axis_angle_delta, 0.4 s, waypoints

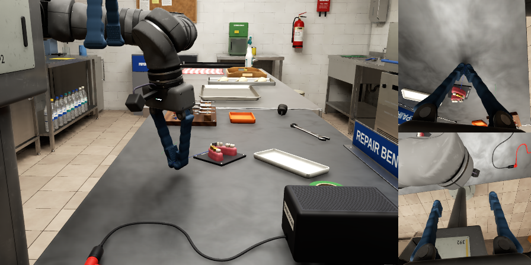R 327 -94 263, 0 0 -100, 5 -100 0, 124. L 445 -37 25, 11 14 -98, -78 63 0, 0. Camera 523 -754 273, -5 97 -25, 100 5 1

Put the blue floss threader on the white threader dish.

right position: 0.0 0.0 0.0
left position: 0.4 -0.8 3.4; rotation: -0.83 0.38 -0.40 0.2
